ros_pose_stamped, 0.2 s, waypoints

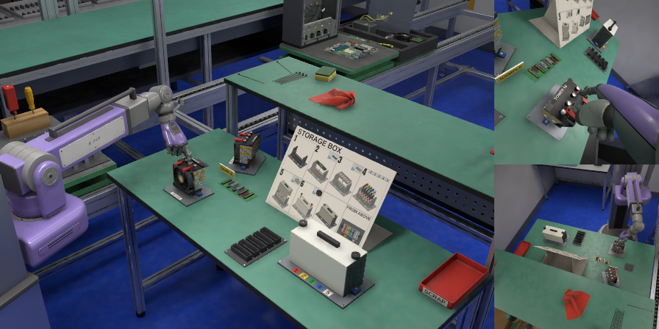R 601 -70 149, 5 25 -97, -27 -93 -26, 0, tips 33 78 95, 29 110 116, 5 29 74, -8 26 69, -19 28 64. Base. Camera -743 -1216 1165, 73 45 -52, 53 -85 0
pose: {position: {x: 0.6010, y: -0.0696, z: 0.1486}, orientation: {x: -0.982, y: 0.138, z: -0.009, w: 0.129}}
gripper: {position: 0.0000}
thumb: {thumb_x: 0.0331, thumb_y: 0.0784, thumb_z: 0.0946}
index: {index_x: 0.0287, index_y: 0.1102, index_z: 0.1156}
middle: {middle_x: 0.0053, middle_y: 0.0290, middle_z: 0.0738}
ring: {ring_x: -0.0082, ring_y: 0.0263, ring_z: 0.0694}
little: {little_x: -0.0188, little_y: 0.0284, little_z: 0.0641}
base: {forward: 0.0000, left: 0.0000, turn_left: 0.000}

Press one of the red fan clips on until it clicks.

pose: {position: {x: 0.6006, y: -0.0703, z: 0.1553}, orientation: {x: -0.978, y: 0.137, z: -0.007, w: 0.156}}
thumb: {thumb_x: 0.0333, thumb_y: 0.0789, thumb_z: 0.0943}
index: {index_x: 0.0286, index_y: 0.0980, index_z: 0.1198}
middle: {middle_x: 0.0053, middle_y: 0.0286, middle_z: 0.0744}
ring: {ring_x: -0.0084, ring_y: 0.0260, ring_z: 0.0686}
little: {little_x: -0.0181, little_y: 0.0288, little_z: 0.0650}
base: {forward: 0.0000, left: 0.0001, turn_left: 0.000}
